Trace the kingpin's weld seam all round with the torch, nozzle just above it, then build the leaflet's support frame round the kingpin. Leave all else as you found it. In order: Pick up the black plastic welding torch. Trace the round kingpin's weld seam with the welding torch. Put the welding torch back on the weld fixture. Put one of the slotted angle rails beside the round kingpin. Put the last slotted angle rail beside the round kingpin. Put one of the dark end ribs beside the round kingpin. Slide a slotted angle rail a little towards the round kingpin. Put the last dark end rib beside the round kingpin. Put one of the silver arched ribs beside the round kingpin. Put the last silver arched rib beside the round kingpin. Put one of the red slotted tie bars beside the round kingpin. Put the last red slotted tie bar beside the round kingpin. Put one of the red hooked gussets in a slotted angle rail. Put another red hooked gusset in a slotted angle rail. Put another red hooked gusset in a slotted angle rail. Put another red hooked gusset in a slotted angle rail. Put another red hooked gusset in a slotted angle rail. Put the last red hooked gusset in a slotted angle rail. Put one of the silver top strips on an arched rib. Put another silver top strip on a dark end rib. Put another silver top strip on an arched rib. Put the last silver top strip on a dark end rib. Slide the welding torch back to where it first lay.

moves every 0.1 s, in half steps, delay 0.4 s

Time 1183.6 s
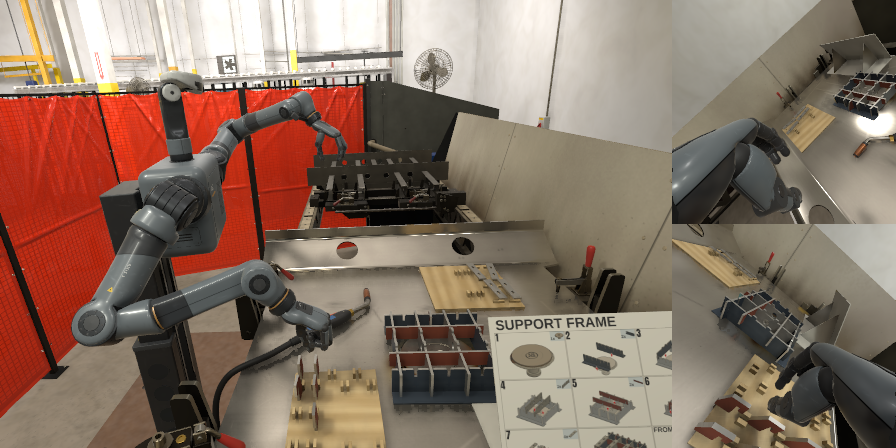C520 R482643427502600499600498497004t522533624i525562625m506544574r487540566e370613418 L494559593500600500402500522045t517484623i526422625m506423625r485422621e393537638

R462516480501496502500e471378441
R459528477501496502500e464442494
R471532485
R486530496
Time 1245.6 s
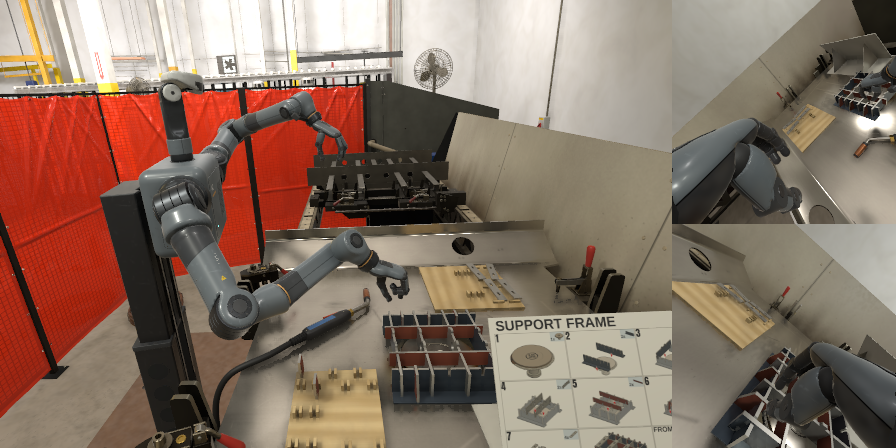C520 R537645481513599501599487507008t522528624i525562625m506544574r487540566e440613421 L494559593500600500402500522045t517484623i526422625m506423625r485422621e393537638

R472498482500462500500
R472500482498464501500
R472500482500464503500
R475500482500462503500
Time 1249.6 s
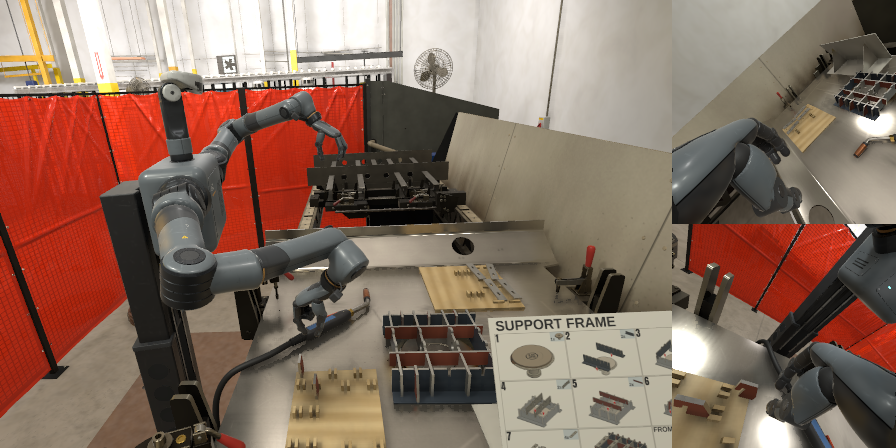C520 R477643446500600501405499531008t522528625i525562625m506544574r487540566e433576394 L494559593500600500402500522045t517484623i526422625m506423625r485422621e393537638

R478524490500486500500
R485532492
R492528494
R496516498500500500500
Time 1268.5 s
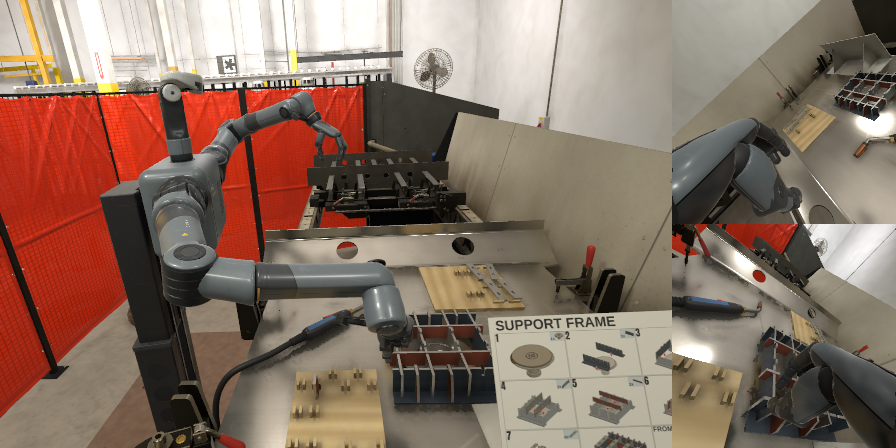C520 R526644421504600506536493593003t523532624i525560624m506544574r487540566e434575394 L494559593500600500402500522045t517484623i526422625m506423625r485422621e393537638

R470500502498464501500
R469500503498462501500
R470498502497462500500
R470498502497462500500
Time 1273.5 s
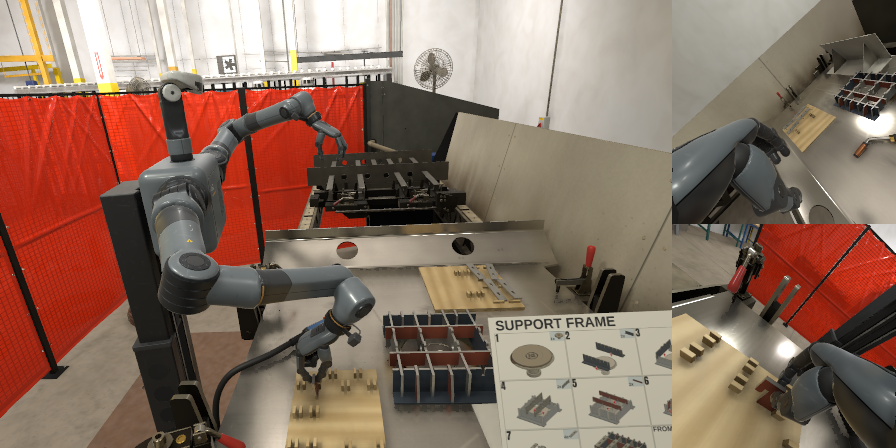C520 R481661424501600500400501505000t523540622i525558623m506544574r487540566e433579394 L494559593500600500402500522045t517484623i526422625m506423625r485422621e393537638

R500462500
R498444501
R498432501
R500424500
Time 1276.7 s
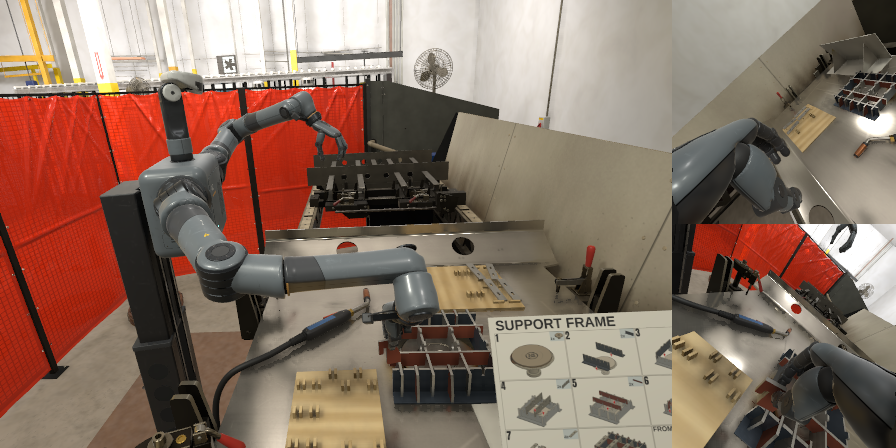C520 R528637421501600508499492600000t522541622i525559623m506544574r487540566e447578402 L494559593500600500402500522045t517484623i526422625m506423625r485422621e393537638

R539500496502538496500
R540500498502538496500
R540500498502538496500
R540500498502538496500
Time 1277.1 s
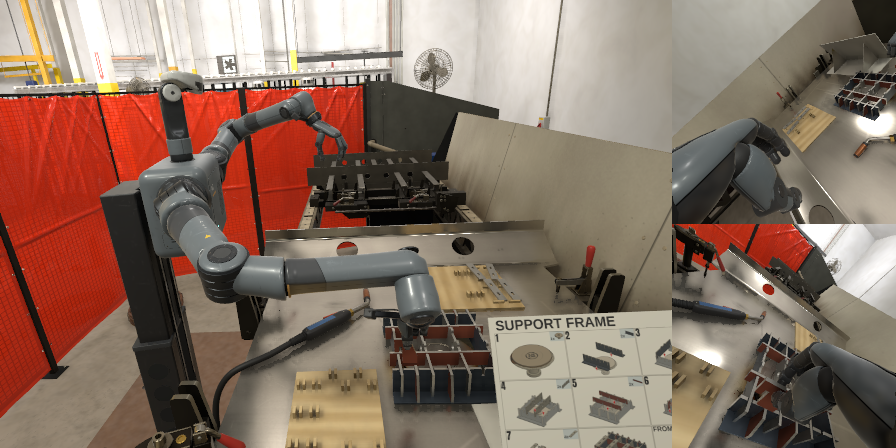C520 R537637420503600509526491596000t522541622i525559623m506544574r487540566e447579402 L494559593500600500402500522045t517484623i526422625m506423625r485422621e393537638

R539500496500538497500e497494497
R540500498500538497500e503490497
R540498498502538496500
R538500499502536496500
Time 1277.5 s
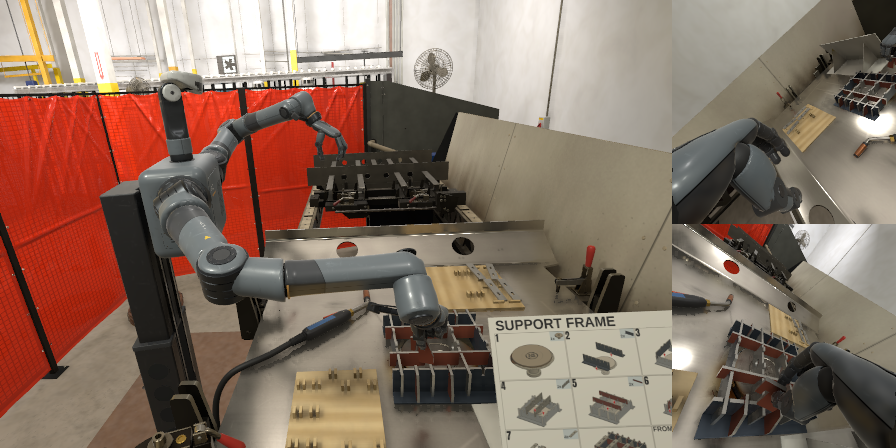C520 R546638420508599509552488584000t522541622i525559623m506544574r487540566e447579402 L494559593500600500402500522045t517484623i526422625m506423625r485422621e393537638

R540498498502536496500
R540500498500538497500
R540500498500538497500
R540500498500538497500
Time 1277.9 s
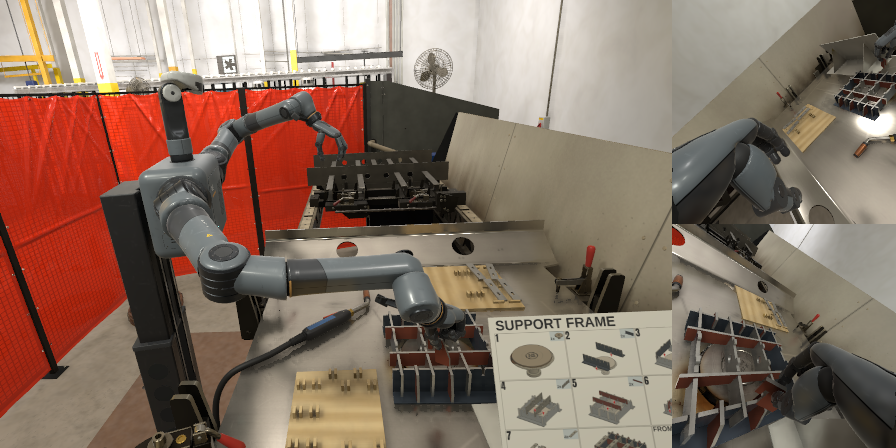C520 R555638419511599508573487566000t522541622i525559623m506544574r487540566e447578402 L494559593500600500402500522045t517484623i526422625m506423625r485422621e393537638

R543498498500538497500
R541498499500538497500
R541498499502538496500
R537500498499538496500
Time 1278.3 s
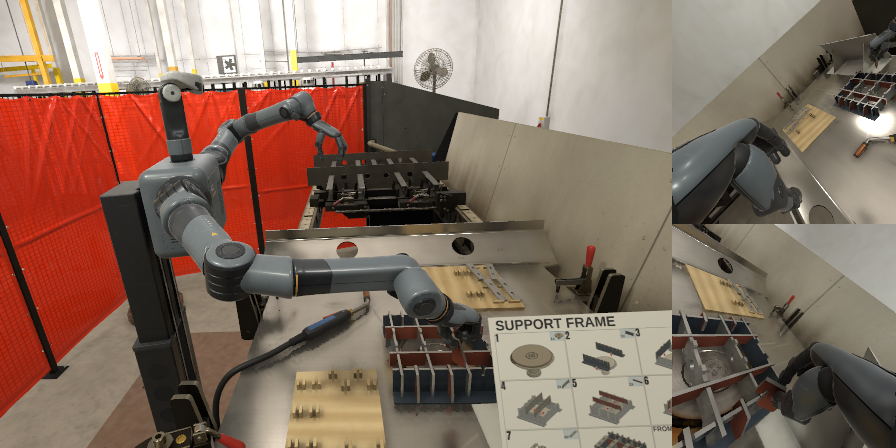C520 R563638418514599505589485544000t522541622i525559623m506544574r487540566e449578403 L494559593500600500402500522045t517484623i526422625m506423625r485422621e393537638

R533500499499538496500
R527502501500534497500
R521504500500526497500
R517518499499514498500
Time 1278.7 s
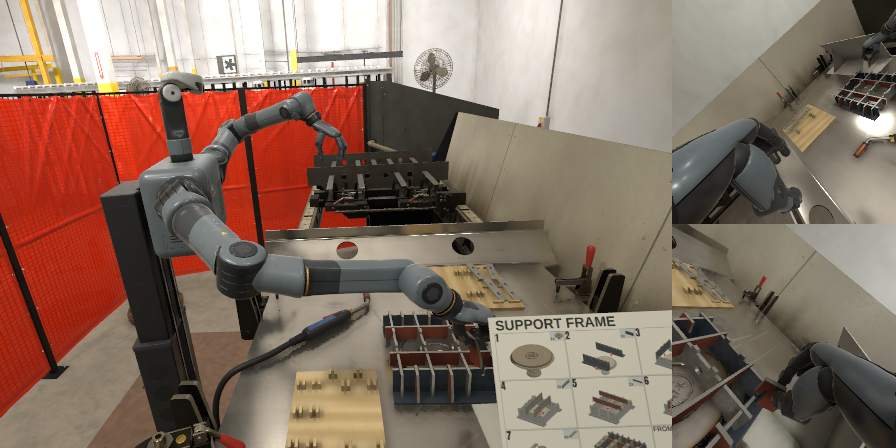C520 R572638418517599503597483517000t522541622i525559623m506544574r487540566e453580407 L494559593500600500402500522045t517484623i526422625m506423625r485422621e393537638

R514526498
R508520501
hold
hold
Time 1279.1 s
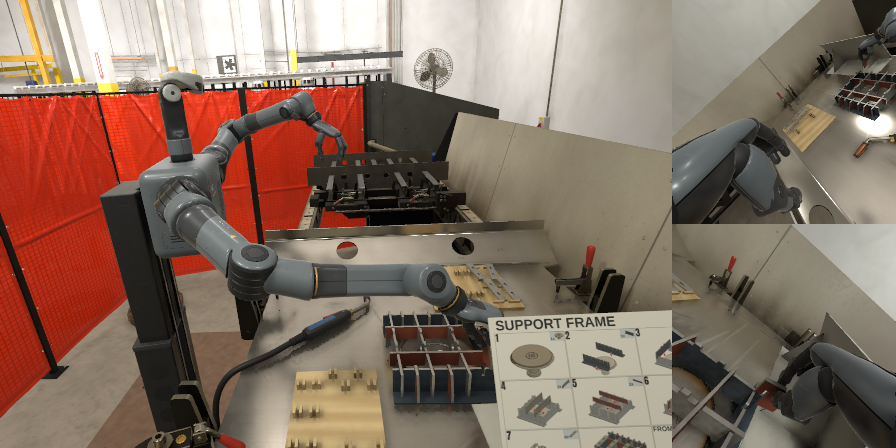C520 R578639418518598499598482496000t522541622i525559623m506544574r487540566e457584412 L494559593500600500402500522045t517484623i526422625m506423625r485422621e393537638

hold
hold
R499502498501504502500
R500506500502508506500
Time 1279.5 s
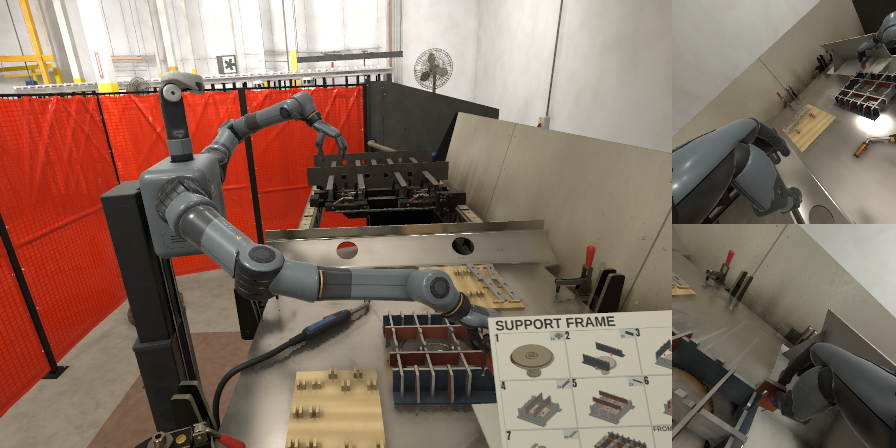C520 R579643417518598499598482495000t522541622i525559623m506544574r487540566e459586415 L494559593500600500402500522045t517484623i526422625m506423625r485422621e393537638

R500508503502512509500
R500508503502516512500
R500508503502514512500
R498504501501510507500
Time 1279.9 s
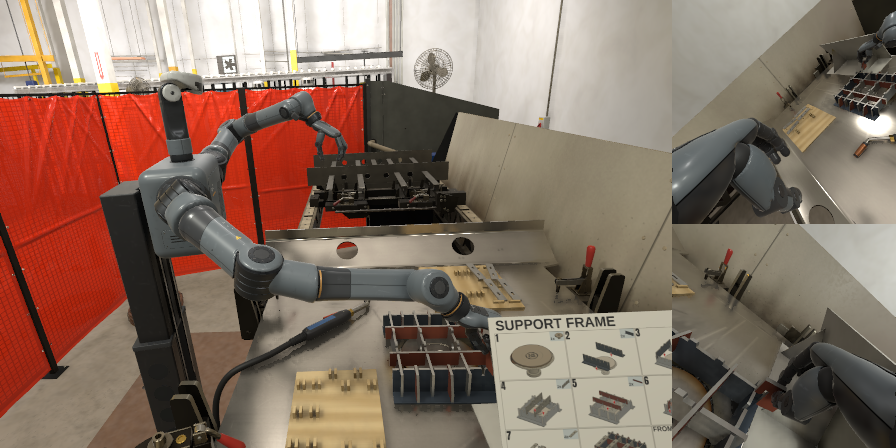C520 R579643417517598499598483493000t522541622i525559623m506544574r487540566e459586415 L494559593500600500402500522045t517484623i526422625m506423625r485422621e393537638

hold
hold
R500498500501500502500
hold
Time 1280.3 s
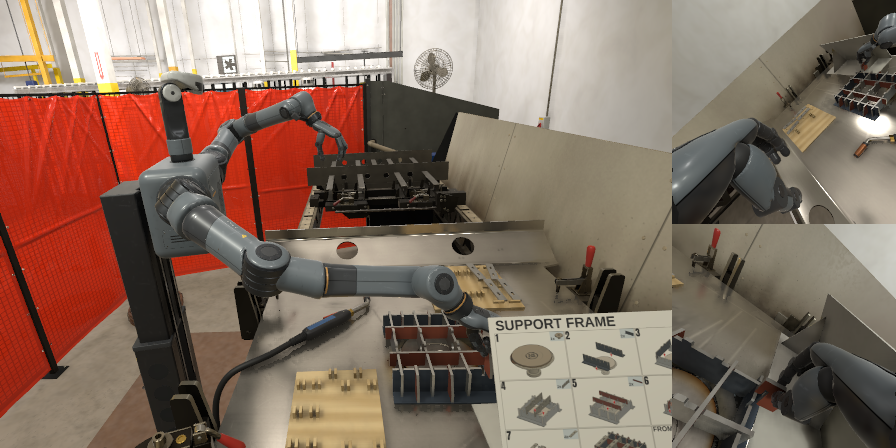C520 R579646418509600499598491483000t522541622i525559623m506544574r487540566e462586419 L494559593500600500402500522045t517484623i526422625m506423625r485422621e393537638

R501498502500500500500
R500500500
R497510500
R497522500502502499500
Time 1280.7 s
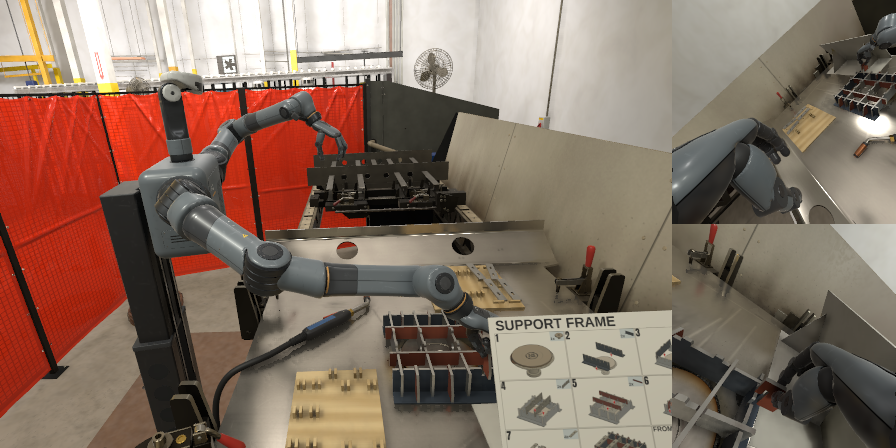C520 R579646418508600500598492482000t522541622i525559623m506544574r487540566e462586420 L494559592500600500402500522045t517484623i526422625m506423625r485422621e393537638

R497528500
R500526500502502499500
R500522500
R500518500
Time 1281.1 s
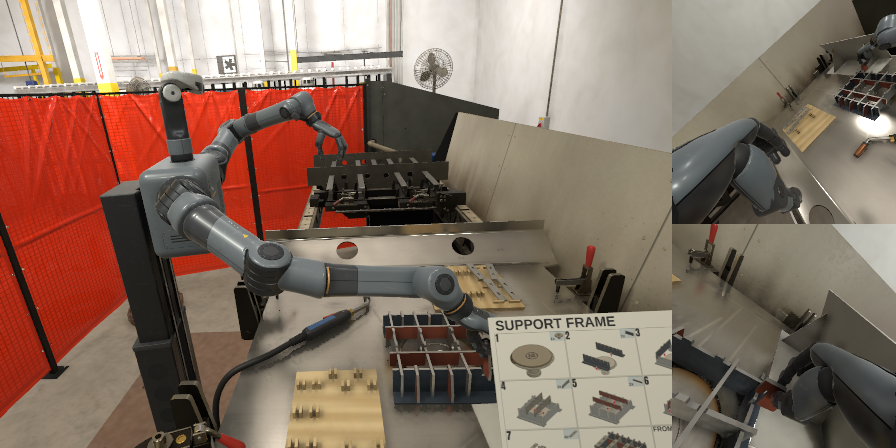C520 R579647418508600500598492482000t522541622i525559623m506544574r487540566e462586420 L494559593500600500402500522045t517484623i526422625m506423625r485422621e393537638

R498514501
R498512501
hold
R500502500
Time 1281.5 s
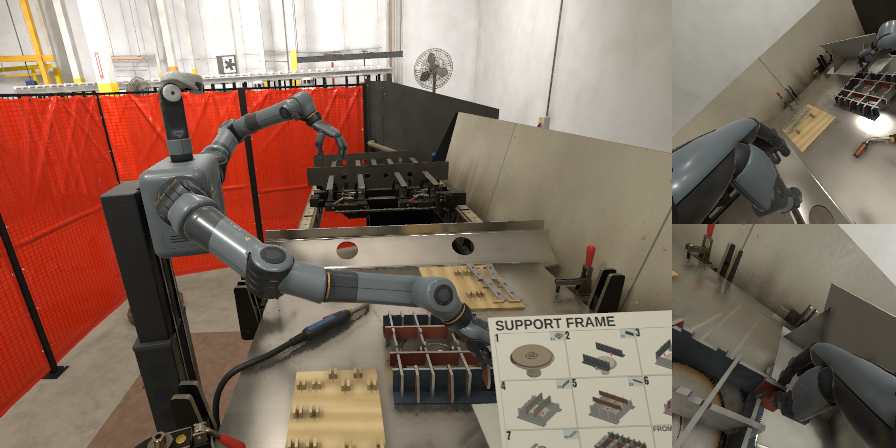C520 R579653417509600501598491480000t522541622i525559623m506544574r487540566e463589422 L494559593500600500402500522045t517484623i526422625m506423625r485422621e393537638

hold
hold
hold
hold
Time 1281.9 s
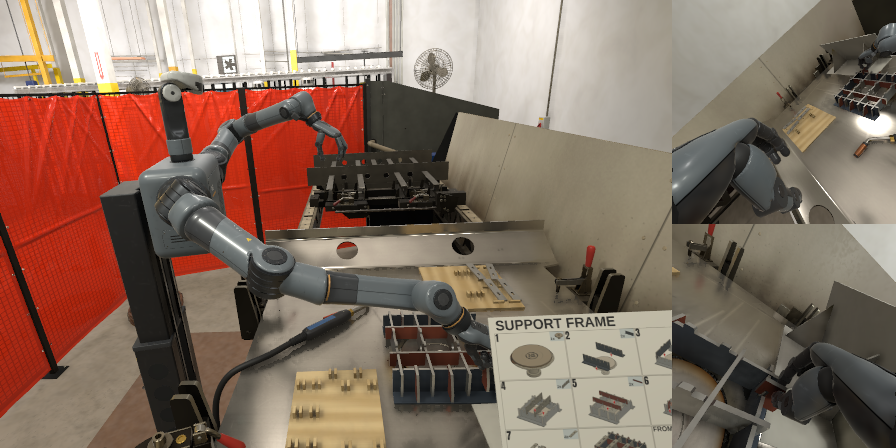C520 R578655418509600501598491480000t522541622i525559623m506544574r487540566e463590423 L494559593500600500402500522045t517484623i526422625m506423625r485422621e393537638

hold
R499506498
R499512498
R498512501502500499500
R500510503
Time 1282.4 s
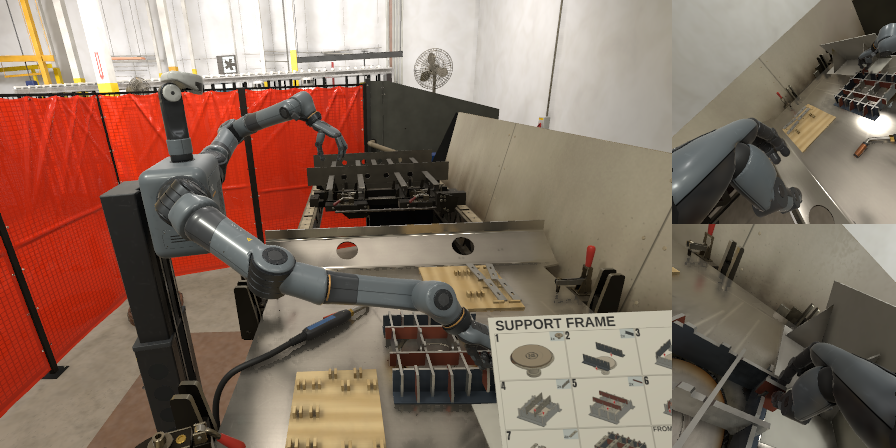C520 R579655418509600500598491480000t522541622i525559623m506544574r487540566e463590424 L494559593500600500402500522045t517484623i526422625m506423625r485422621e393537638

R500508503
R500508503
R500508503
R500510503
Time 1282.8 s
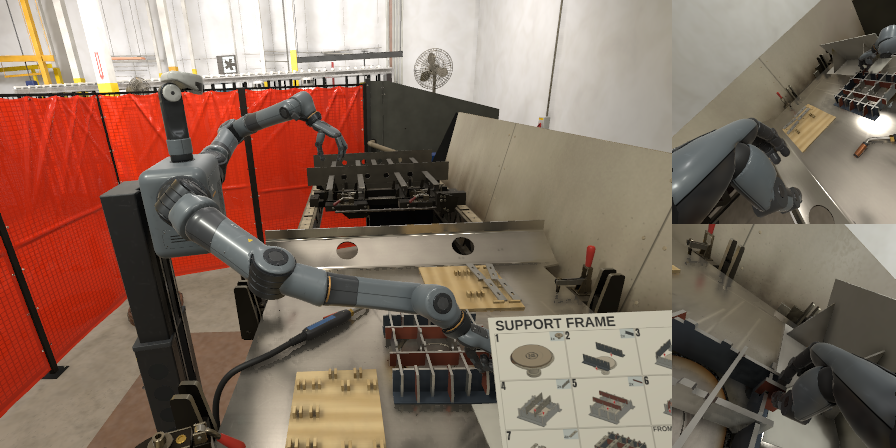C520 R578658418510600501598491480000t522541622i525559623m506544574r487540566e463591424 L494559593500600500402500522045t517484623i526422625m506423625r485422621e393537638

hold
R500502500
hold
hold
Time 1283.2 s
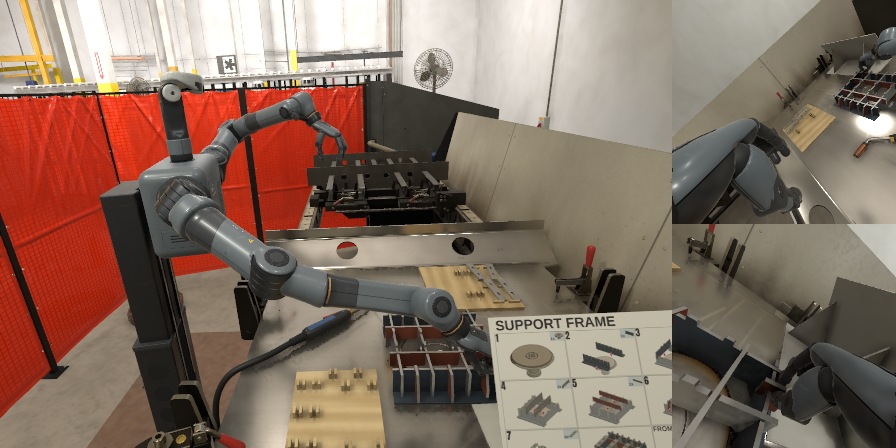C520 R578660418510600501598491480000t522541622i525559623m506544574r487540566e463592426 L494559593500600500402500522045t517484623i526422625m506423625r485422621e393537638

hold
hold
hold
R500498503
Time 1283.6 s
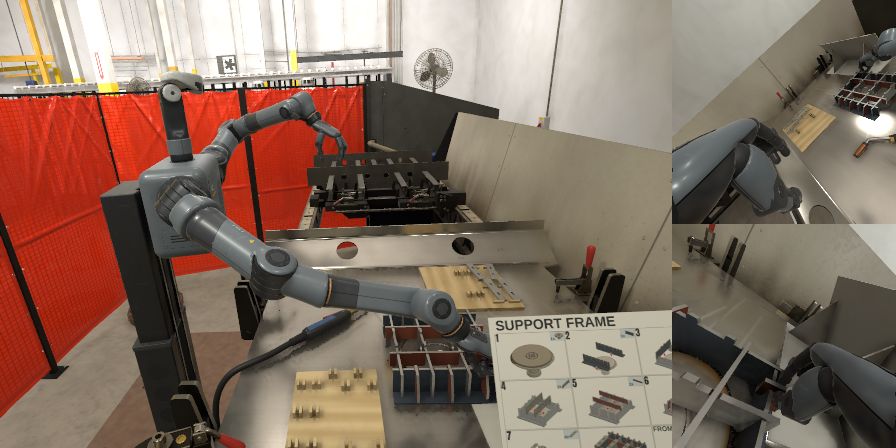C520 R578661418510600501598491480000t522541622i525559623m506544574r487540566e464592426 L494559593500600500402500522045t517484623i526422625m506423625r485422621e393537638

hold
hold
hold
R500504500
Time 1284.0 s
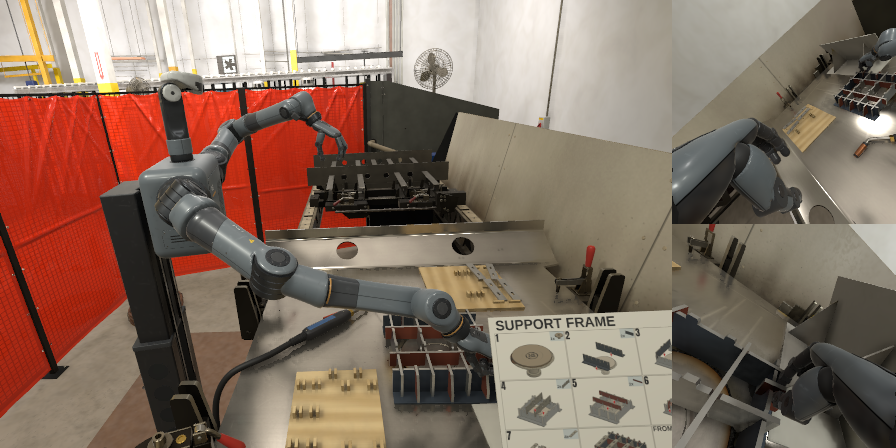C520 R579660418510600501598491480000t522541622i525559623m506544574r487540566e464592426 L494559593500600500402500522045t517484623i526422625m506423625r485422621e393537638

R500510500
R500512500
R500510500
hold
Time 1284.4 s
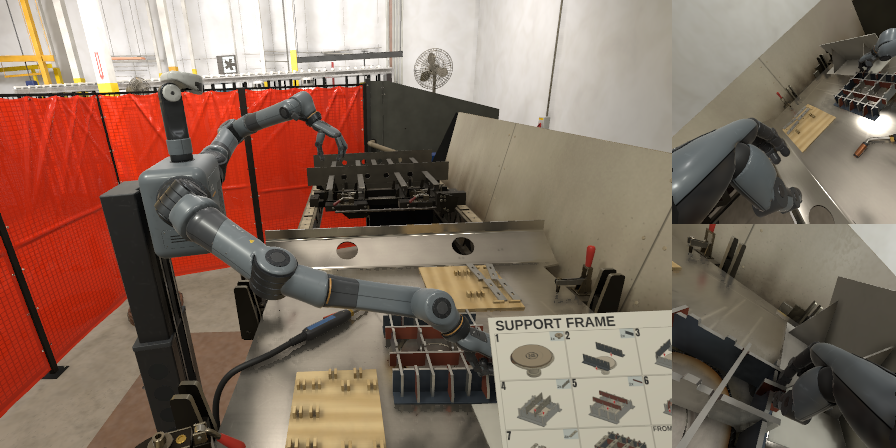C520 R579660418510600501598491480000t522541622i525559623m506544574r487540566e464592426 L494559593500600500402500522045t517484623i526422625m506423625r485422621e393537638

hold
hold
hold
Rt501492502i500502500
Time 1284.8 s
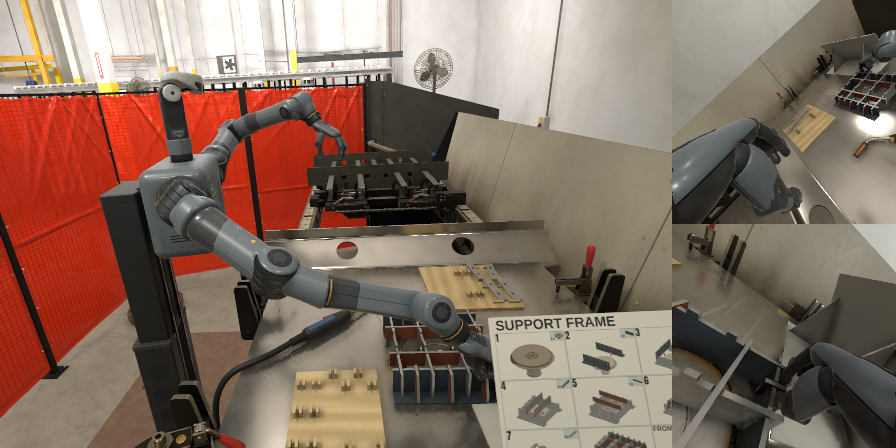C520 R579663418510600501598491480000t522541622i525559623m506544574r487540566e464593428 L494559593500600500402500522045t517484623i526422625m506423625r485422621e393537638

Rt503490503
Rt503490502i500502500
R498502501t503490502i500502500
Rt502490502i500502500
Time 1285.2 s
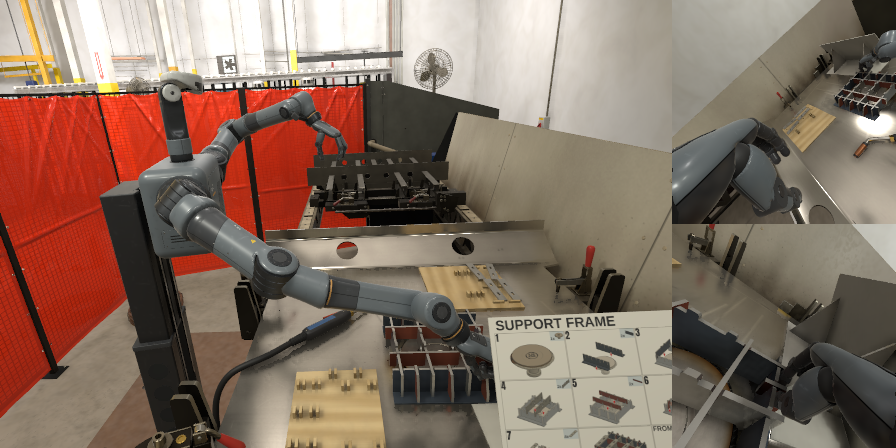C520 R578663418510600501598491480000t522541622i525559623m506544574r487540566e464593428 L494559593500600500402500522045t517484623i526422625m506423625r485422621e393537638

Rt501491501i500502500
Rt500492501i500502500
R497504503t499493501i500502500
Rt498493501
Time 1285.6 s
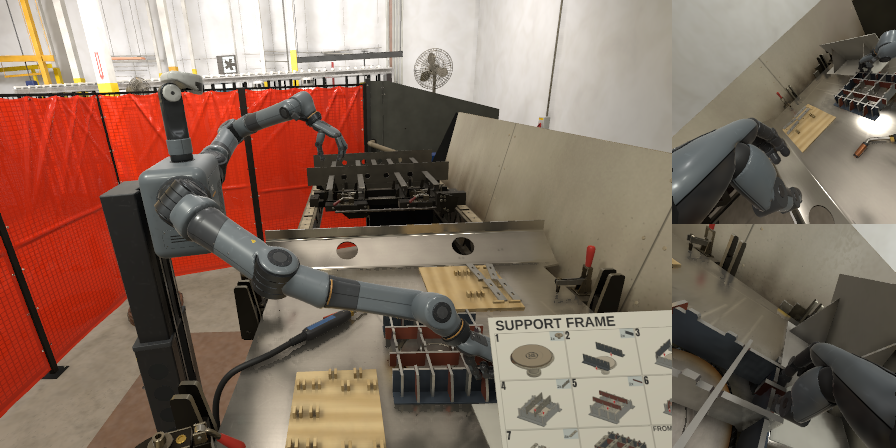C520 R579663418510600501598491480003t524534624i525561623m506544574r487540566e464593428 L494559592500600500402500522045t517484623i526422625m506423625r485422621e393537638

Rt497493501
hold
Ri500502500
hold
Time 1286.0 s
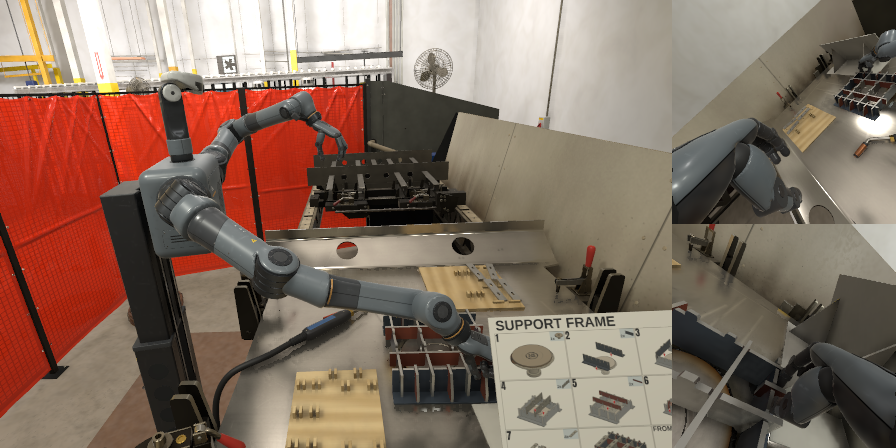C520 R579662418510600501598491480006t523531624i525564623m506544574r487540566e464593428 L494559593500600500402500522045t517484623i526422625m506423625r485422621e393537638

R496504498t501494501
R496492498t503493501i500502500
R496476498t504493501e492486475
R497456500t504494500i500499499
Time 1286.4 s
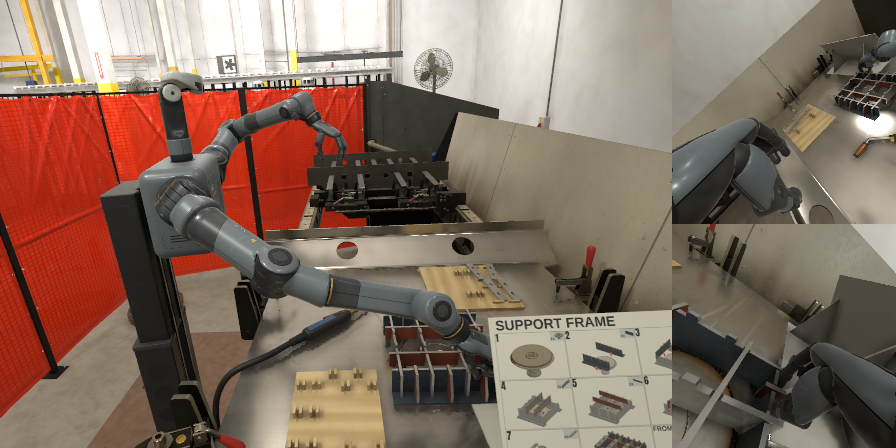C520 R579662418510600501598491480007t521530624i525564622m506544574r487540566e465593428 L494559593500600500402500522045t517484623i526422625m506423625r485422621e393537638

R498444501t503495500
R498442501t500496500i500498500
R499446498t497497500i500498500
R499458498i500498500
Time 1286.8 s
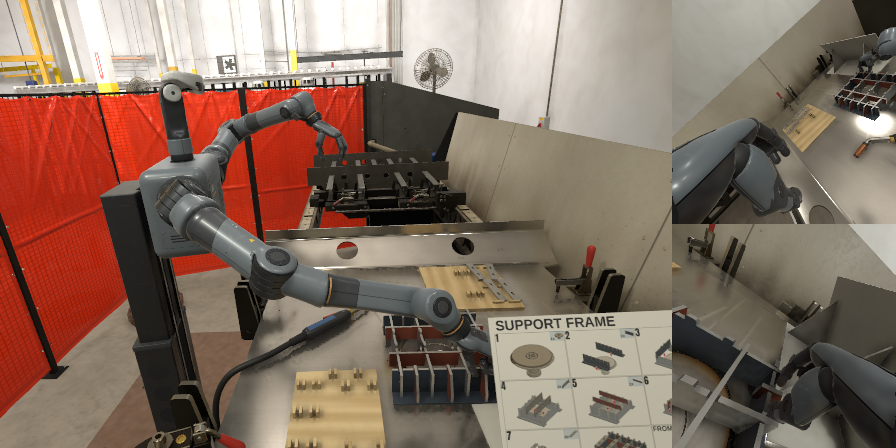C520 R579659418509600501598491480014t523525625i525566622m506544574r487540566e464591425 L494559592500600500402500522045t517484623i526422625m506423625r485422621e393537638

R499472498t497500500i500498500
Ri500498500
Rt499500500i500498500
Ri500498500
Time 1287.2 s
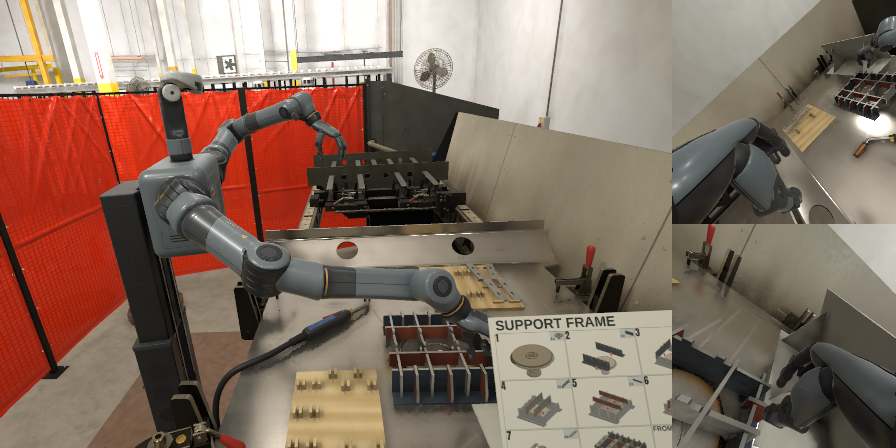C520 R578647418510599501598490480017t523520625i525564622m506544574r487540566e462587420 L494559593500600500402500522045t517484623i526422625m506423625r485422621e393537638

R501498502i500498500
Ri500498500
R499498508500500503500i500498500
R498494523i500498500
R497488539500500503500i500498500e499516508
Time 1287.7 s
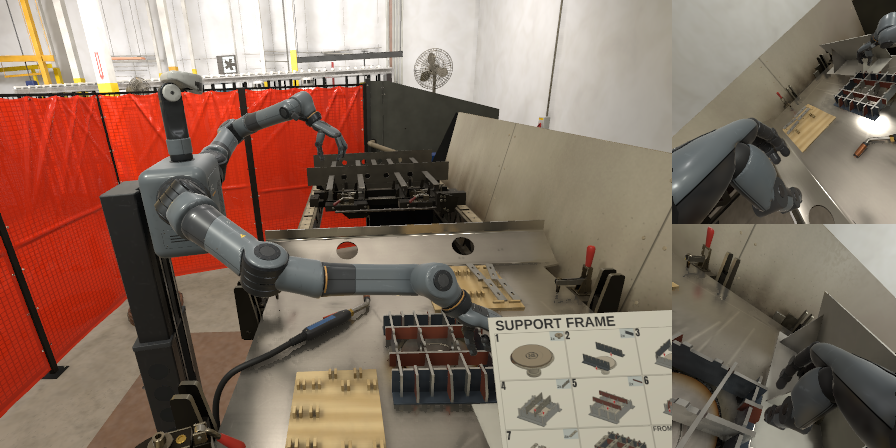C520 R578644418510600501598491480016t521520625i525561622m506544574r487540566e461586418 L494559593500600500402500522045t517484623i526422625m506423625r485422621e393537638

R493478550501500504500e497528515
R487468556500502506500e497534518
R483454548498508504500e495536519
R475446532498514504500e492542522
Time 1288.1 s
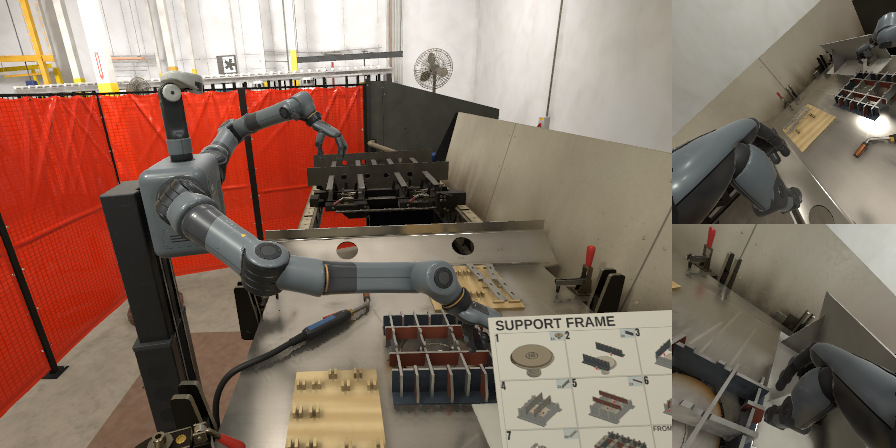C520 R578644420508600501598492481015t521520625i525559622m506544574r487540566e462585419 L494559593500600500402500522045t517484623i526422625m506423625r485422621e393537638

R468438509498518504500e489542525
R457436484500524503500e487542522
R449440462501530504500e485540523
R441450445502534506500e485538523
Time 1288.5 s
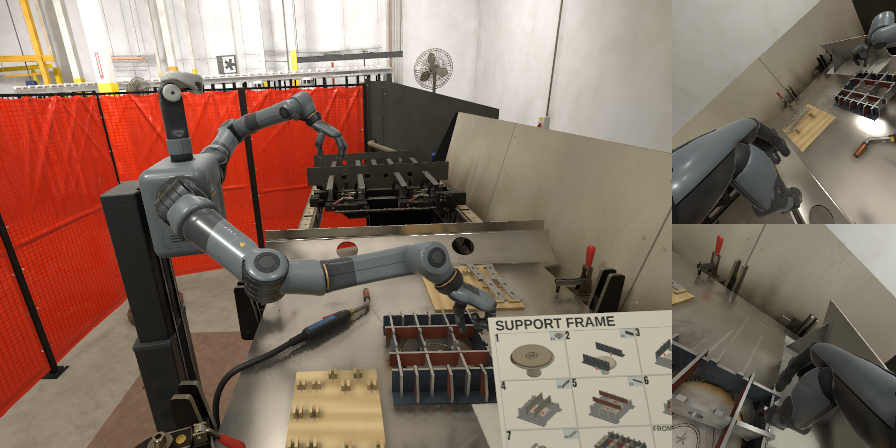C520 R576637431506600501597495478014t521520625i525557622m506544574r487540566e461592422 L494559593500600500402500522045t517484623i526422625m506423625r485422621e393537638

R440462441502534506500e486532520
R441472442502532506500e487526516
R450482453502526506500e492520512
R467492470502516506500e496510508
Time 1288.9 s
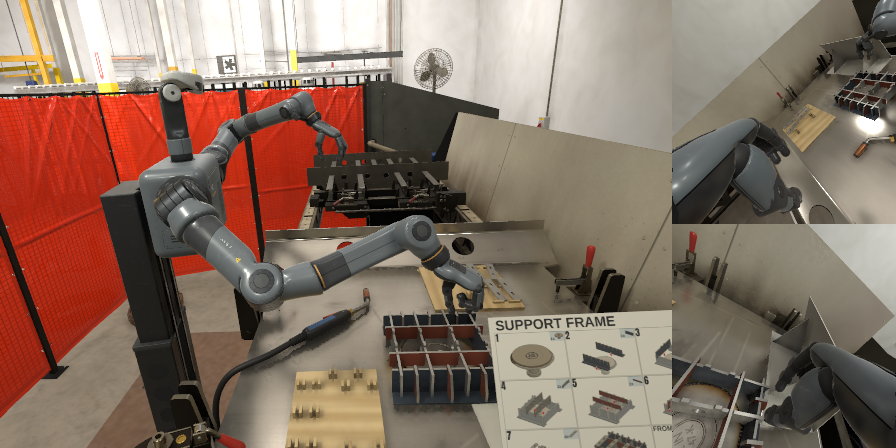C520 R567624428504600500592496462014t521520625i524557622m506544574r487540566e457601426 L494559593500600500402500522045t517484623i526422625m506423625r485422621e393537638

R487496488
R497498497498502501500
hold
hold
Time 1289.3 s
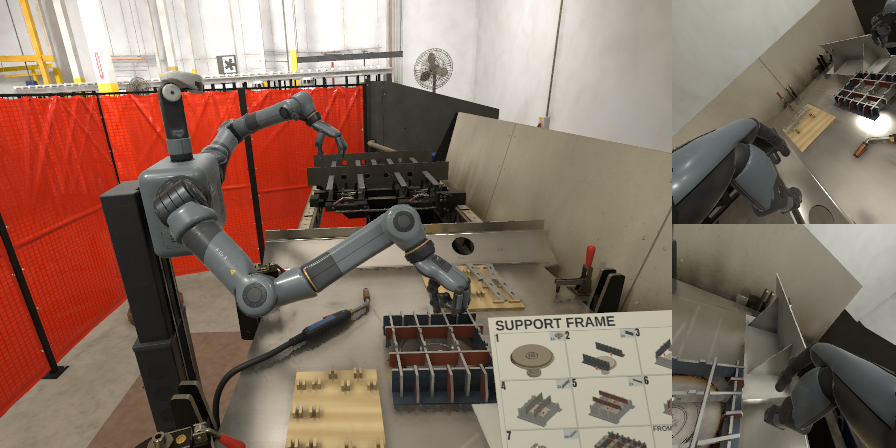C520 R555617416501600502581500442014t521520625i524557622m506544574r487540566e454608430 L494559593500600500402500522045t517484623i526422625m506423625r485422621e393537638

hold
B505500504
B516500513
B530501525
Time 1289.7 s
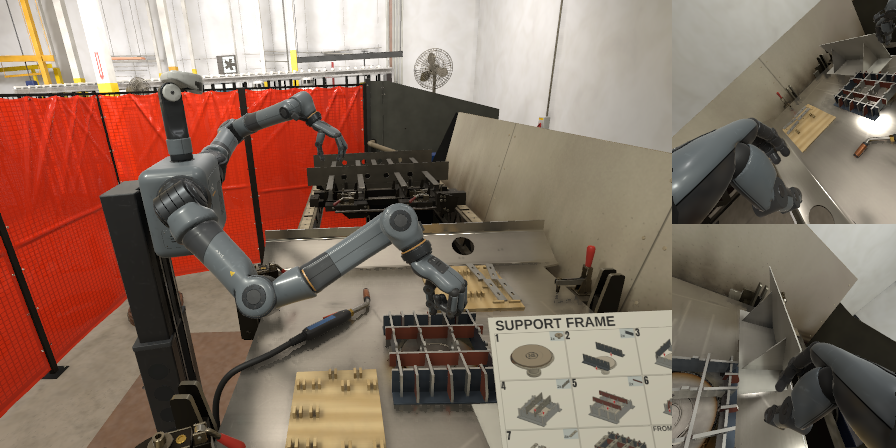C520 R553617415500600502579501439014t521520625i524557622m506544574r487540566e454608430 L494559593500600500402500522045t517484623i526422625m506423625r485422621e393537638

R512506505 L512506505 B542502537
R517508511 B551502544
B554502545
L502502506 B554502543
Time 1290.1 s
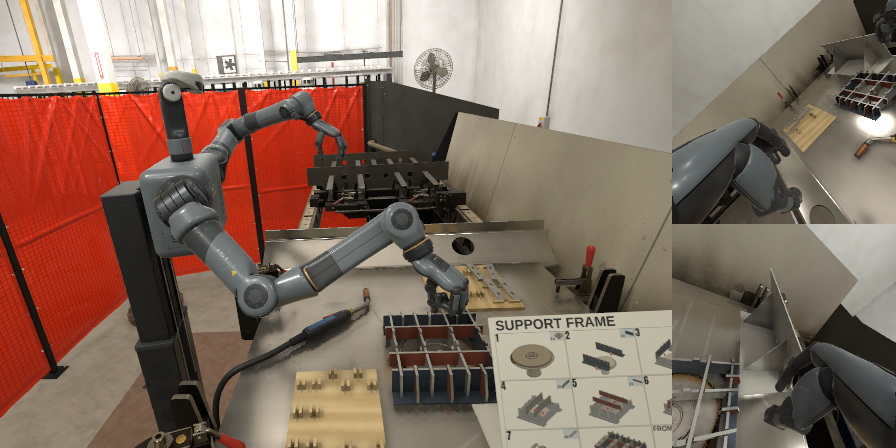C520 R555616416500600502580501440014t521520625i524557622m506544574r487540566e457608431 L494558594500600500402500521045t517484623i526422625m506423625r485422621e394537639

B548502538
B539502530
B526501520
R492496494 B513501508
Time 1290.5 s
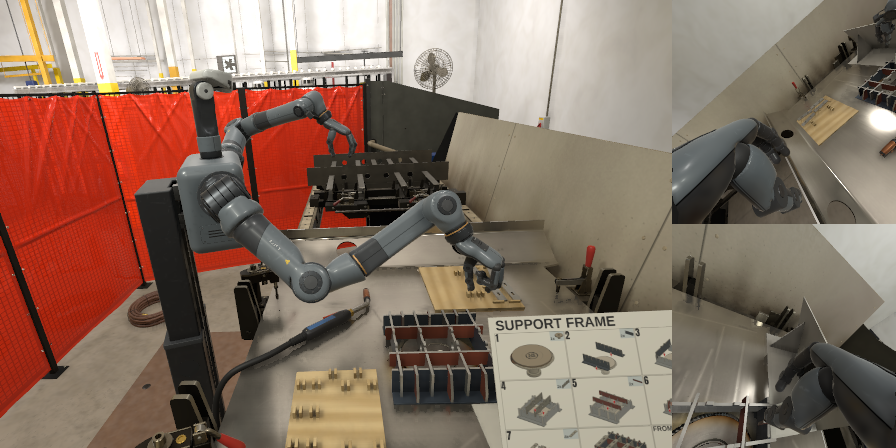C520 R587617444499600502587502450014t521520625i524557622m506544574r487540566e486608446 L506559612500600500400500510045t517484623i526422625m506423625r485422621e399537644

R492496491 L494496492 B503501507
B499501520
R493494498 L492494496 B499501539
B499501556
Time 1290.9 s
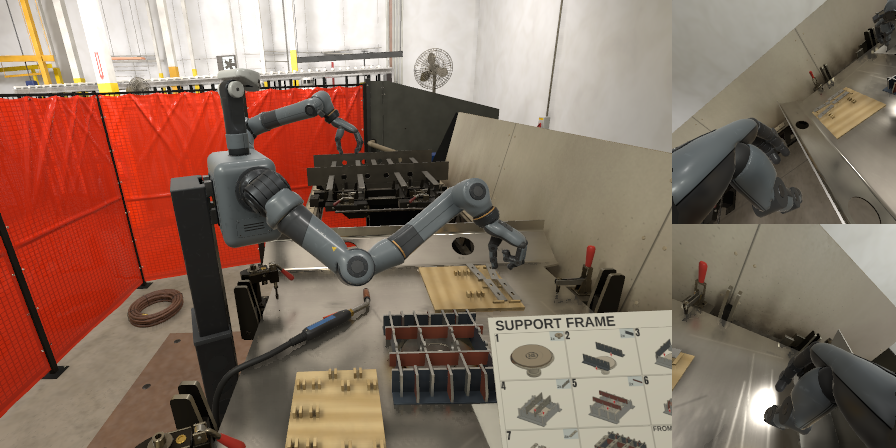C520 R610617468499600501591502459014t521520625i524557622m506544574r487540566e509608460 L512559628500600499400500500045t517484623i526422625m506423625r485422621e402537649

R502500514 L498504513 B500501566
B500501569
B500501570
B500501565
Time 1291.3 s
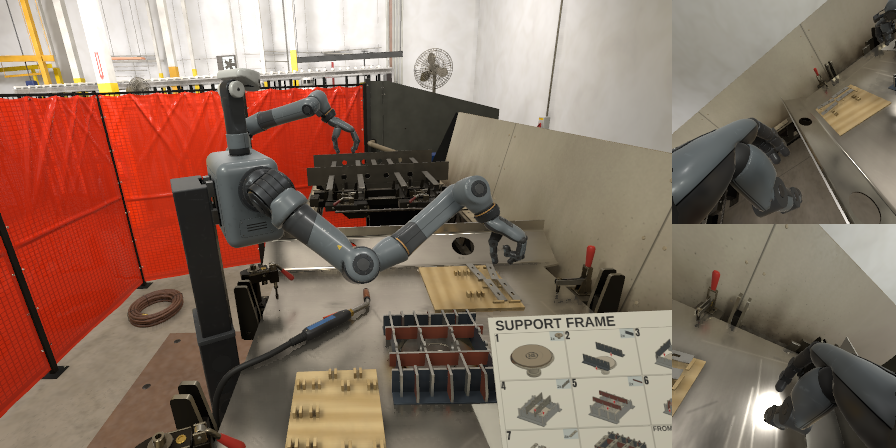C520 R612617477499600502593502464014t521520625i524557622m506544574r487540566e512608465 L506558631500600500400500495045t517484623i526422625m506423625r485422621e396537649

B500502556
B500502543
R502500499 B500502528
L507502502 B500502512
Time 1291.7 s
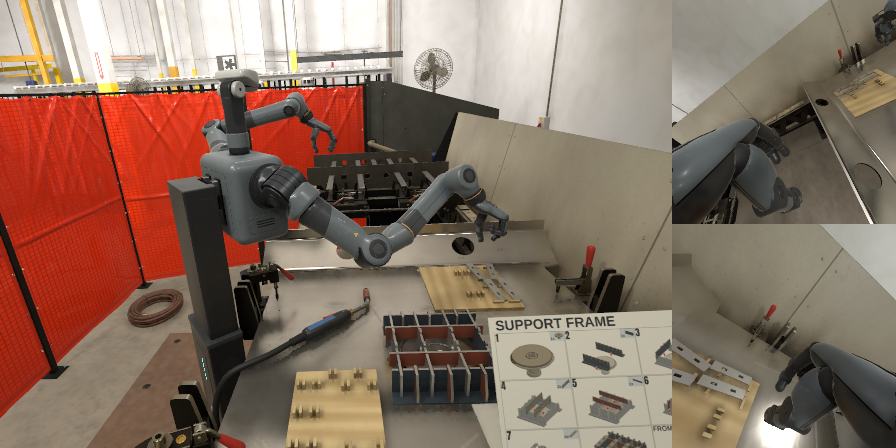C520 R617617520499600501599502483014t521520625i524557622m506544574r487540566e522608486 L482559649500600499403500475045t517484623i526422625m506423625r485422621e371537642

R503502495 L507500499
hold
hold
hold
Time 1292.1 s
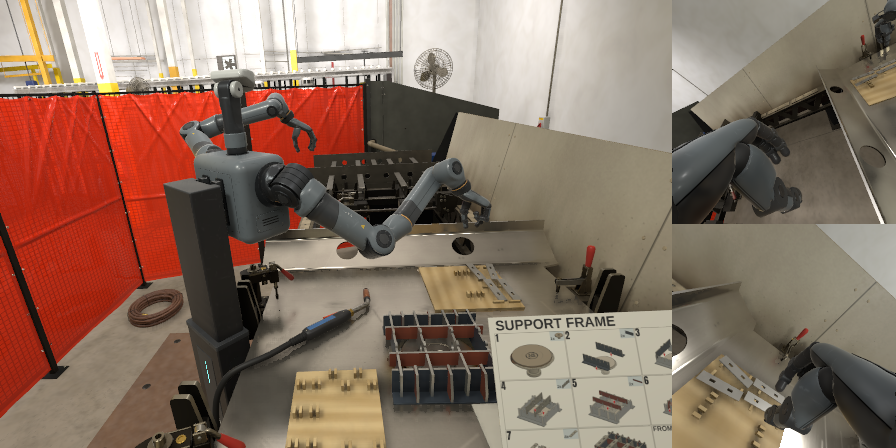C520 R615616546499600501600501497014t521520625i524557622m506544574r487540566e526608501 L463559656500600500408500462045t517484623i526422625m506423625r485422621e355537634

hold
hold
hold
hold
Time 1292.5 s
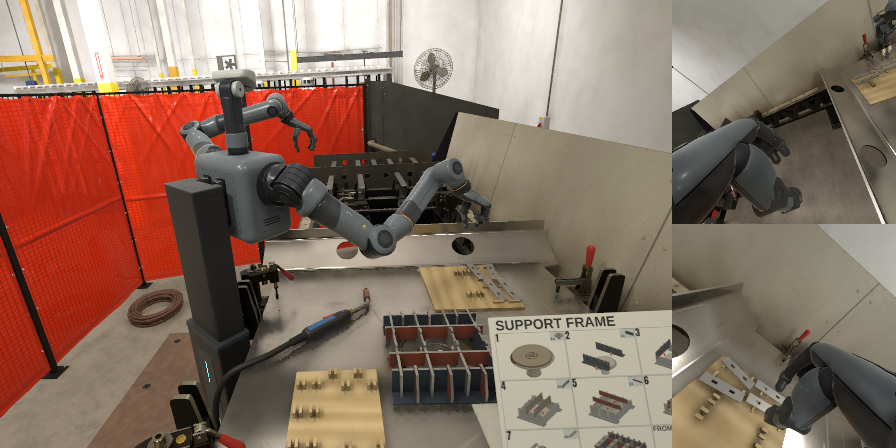C520 R616617546498600501600502497014t521520625i524557622m506544574r487540566e526608501 L464559656500600500408500461045t517484623i526422625m506423625r485422621e355537635

hold
B500500500
R500510500e500510500 L500510500e500510500
R498526501e500526500 L498528501e500526500
